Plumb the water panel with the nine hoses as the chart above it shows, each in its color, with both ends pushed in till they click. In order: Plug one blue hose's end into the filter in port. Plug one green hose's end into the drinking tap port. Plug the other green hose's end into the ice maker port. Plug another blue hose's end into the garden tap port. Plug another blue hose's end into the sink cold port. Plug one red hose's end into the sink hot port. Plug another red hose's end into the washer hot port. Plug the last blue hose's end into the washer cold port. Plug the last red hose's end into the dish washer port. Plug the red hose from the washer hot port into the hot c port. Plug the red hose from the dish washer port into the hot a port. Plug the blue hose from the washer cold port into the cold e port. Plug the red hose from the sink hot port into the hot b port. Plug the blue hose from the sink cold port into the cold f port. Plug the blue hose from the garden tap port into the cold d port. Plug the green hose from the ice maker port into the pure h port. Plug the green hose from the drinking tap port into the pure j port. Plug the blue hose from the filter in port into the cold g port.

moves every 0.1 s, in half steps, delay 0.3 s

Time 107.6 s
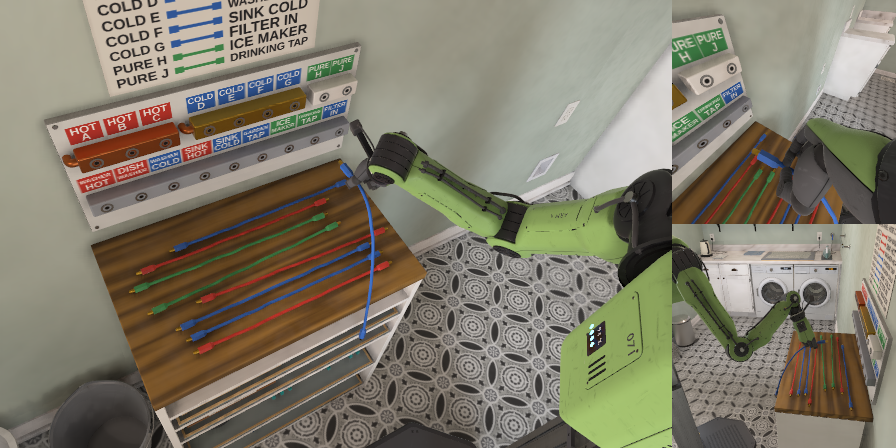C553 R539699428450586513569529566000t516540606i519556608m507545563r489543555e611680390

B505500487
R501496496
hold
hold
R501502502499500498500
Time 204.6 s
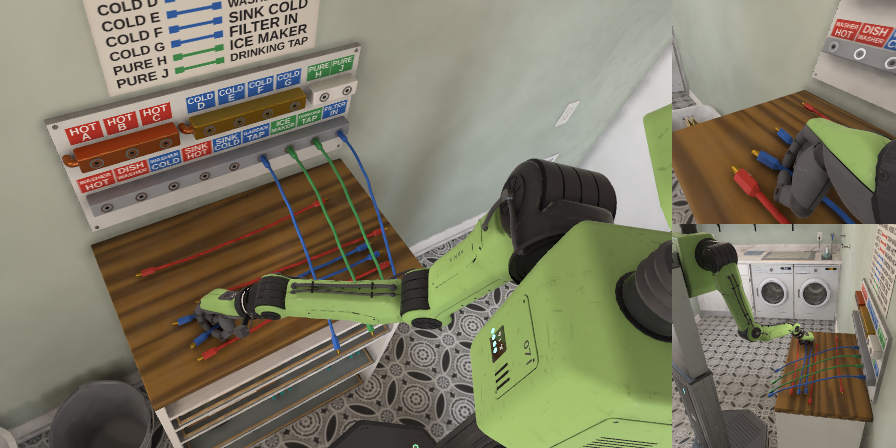C553 R467761363481595475418499558000t517536607i519555609m506544574r490540566e566692355

Rt504525483i506477481m500500497r500500497
Ri505477482m500500497r500500497
R502496499m500500497
R502488499m500500497r500500497
R502474499t504523484i505478483m500500497r500501497
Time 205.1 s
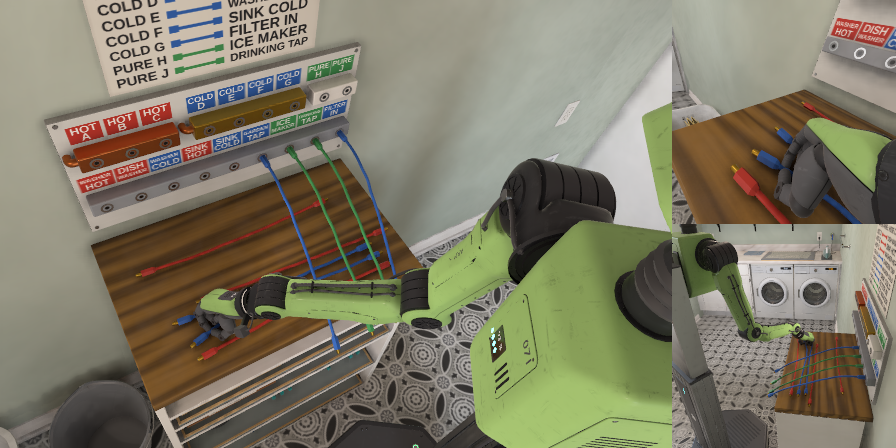C553 R467761363482595475418500558000t517537606i519553608m506544571r490540562e566692355

R502466499t503519487i504481486m500500497
R500460500t502515491i503485490m500500497r500501497
R500460500500500500500t502512493i503488492m500500497
R499474498m500500497r500501498
R499490498m500501498
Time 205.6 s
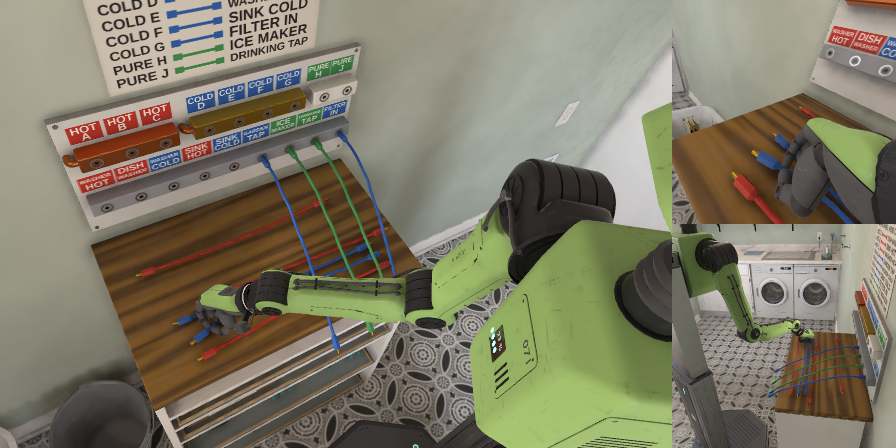C553 R467754363482595475419500558000t517537606i519553608m506544566r490541558e568693355

Rr500501499
R500500500
R500496500
R494468496492508503500
R490434489484518504500
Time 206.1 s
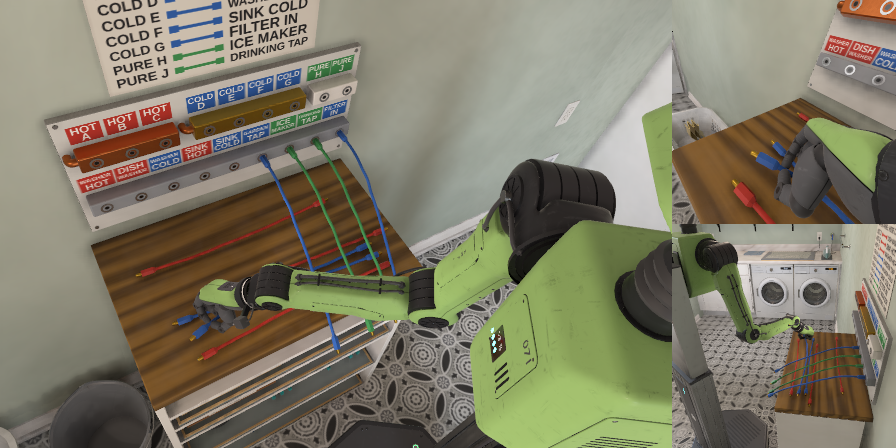C553 R467751363482595475419500558000t517537606i519553608m506545563r490543556e569693355

R488404485479524506500
R489386483477528506500
R493378486475530507500t502514492i503486491
R495376491474532505500t503517490i504484489
R494378502475534502500t503519488i504482487
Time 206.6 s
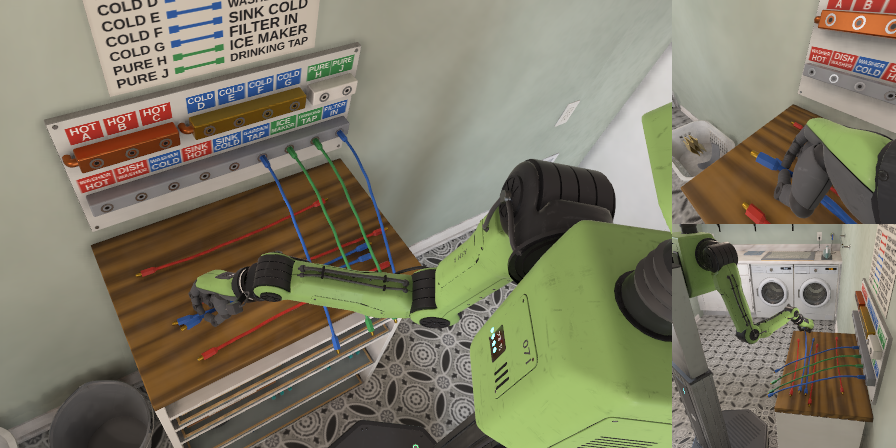C553 R465732360473590466430506571000t517537606i519553608m506545563r490543556e569693356

R491380510477534502500t503521486i505480485
R480380520484532502500t504523484i505478482
R470384528488528502500t504525482i506477480
R464390530492524503500
R465398527493520505500t504524484i505478482
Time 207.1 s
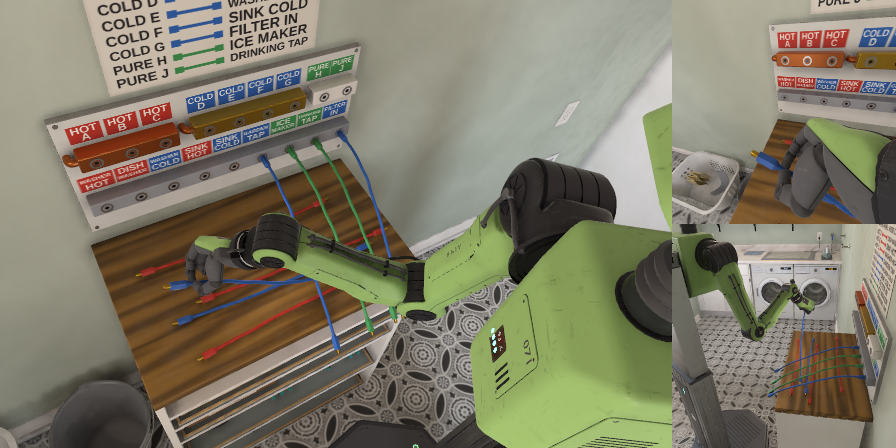C553 R462699361458581459454519586000t517537606i519553608m506545563r490543556e560690359

R471412521495514504500t504522486i505480484
R480428516497510503500t503518489i504483488m500501499r500501499
R485442512498508505500t502514492i503486491
R488454509498508505500t502513493i503487492
R490458508498506505500
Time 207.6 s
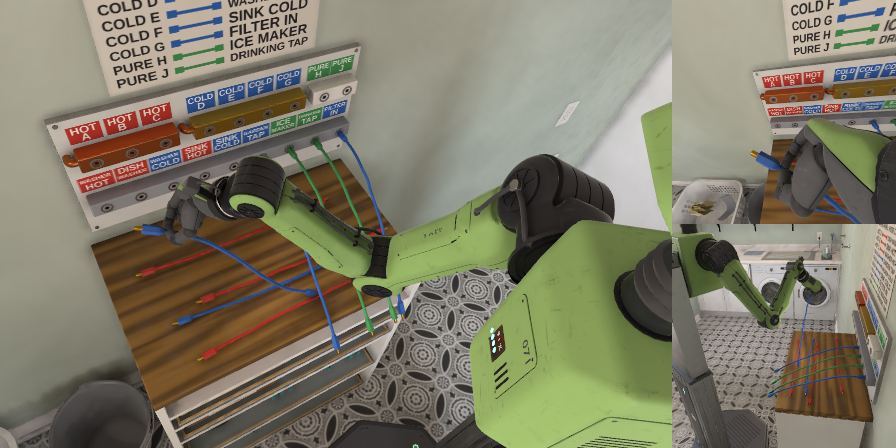C553 R453673368449577463468523592000t517537606i519553608m506545562r490543555e541682364

R491458505497506503500r500500501
R493458505497504503500m500499501
R494458502498504505500
R494452502496506506500
R497448497495506508500
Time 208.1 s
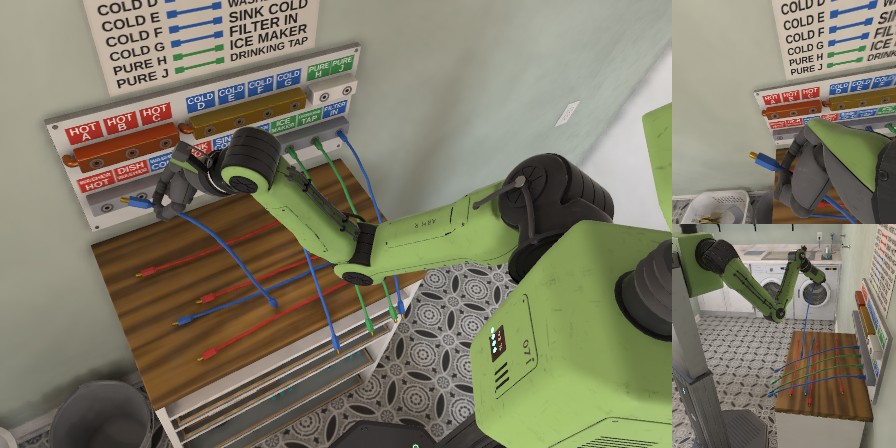C553 R451661370443574464472524593000t517537607i519553609m506546562r490544555e533676366

R502440470488504515500
R514436438481500519500
R527456410475496520500
R540482392473490518500t502515492i503486490
R553504387467490514500t503517490i504484488
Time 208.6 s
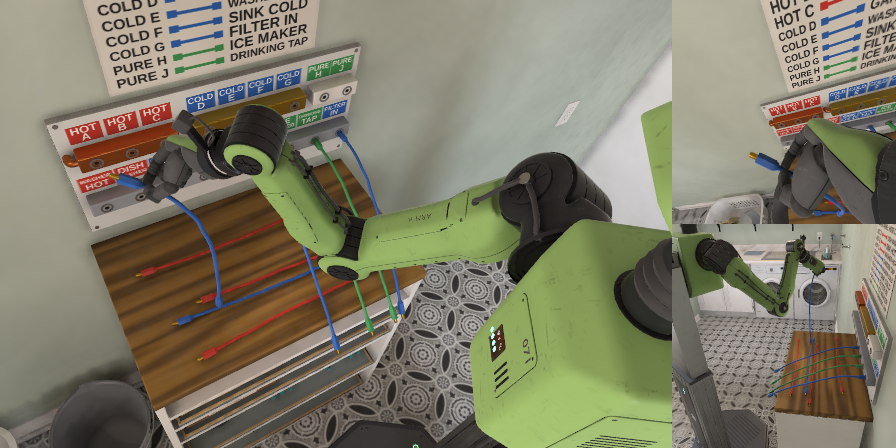C553 R450646364434563460473530591000t517537607i519553609m507545563r490544556e527673362

R559512398464492511500t503519488i504482486
R540510435475494507500t504522486i505480484
R516504473t504524484i505478482
hold
Rt503519487i504481486m500501499r500500499
